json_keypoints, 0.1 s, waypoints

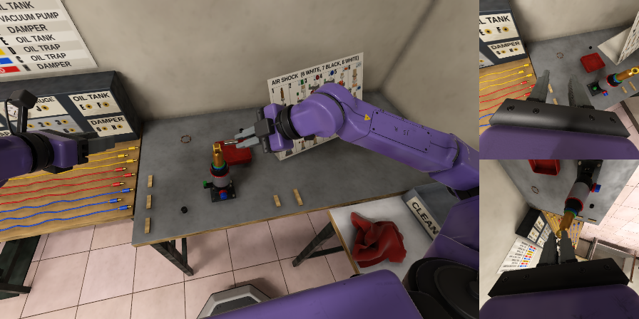R 460 -99 269, 40 63 -66, -86 2 -51, 11. L 517 229 289, 69 -39 -61, -50 -87 0, 39. Base. Camera 123 -16 652, 59 -13 -80, -22 -98 0
{"right": {"points": [411.7, -174.6, 348.7, 473.8, -99.4, 277.0, 446.8, -98.7, 261.2]}, "left": {"points": [434.9, 275.9, 362.7, 502.6, 203.1, 289.3, 531.9, 254.1, 289.3]}, "base": [0.0, 0.0, 0.000]}

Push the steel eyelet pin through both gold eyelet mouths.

{"right": {"points": [425.2, -173.4, 324.5, 485.4, -98.2, 251.8, 462.1, -97.6, 238.1]}, "left": {"points": [434.9, 276.0, 362.9, 502.6, 203.2, 289.6, 531.9, 254.2, 289.6]}}
